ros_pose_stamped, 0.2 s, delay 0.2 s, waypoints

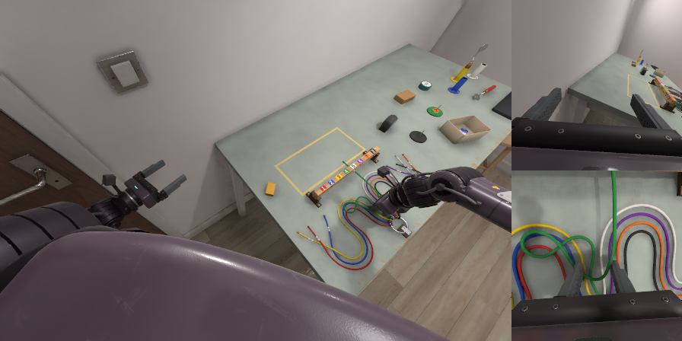R 535 -282 831, 28 5 -96, 80 -56 21, 43. L 354 395 946, 94 -33 -11, -31 -93 20, 110. Base. Camera 119 24 1484, 51 18 -84, 34 -94 0
right_pose: {position: {x: 0.5350, y: -0.2822, z: 0.8308}, orientation: {x: 0.871, y: 0.469, z: 0.138, w: 0.043}}
right_gripper: {position: 0.0433}
left_pose: {position: {x: 0.3539, y: 0.3953, z: 0.9464}, orientation: {x: 0.742, y: -0.050, z: 0.644, w: 0.179}}
left_gripper: {position: 0.1100}
base: {forward: 0.0000, left: 0.0000, turn_left: 0.000}

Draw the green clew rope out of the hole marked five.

right_pose: {position: {x: 0.5351, y: -0.2821, z: 0.8310}, orientation: {x: 0.871, y: 0.469, z: 0.141, w: 0.045}}
right_gripper: {position: 0.0461}
left_pose: {position: {x: 0.3537, y: 0.3948, z: 0.9466}, orientation: {x: 0.742, y: -0.051, z: 0.644, w: 0.179}}
base: {forward: 0.0000, left: -0.0001, turn_left: 0.001}
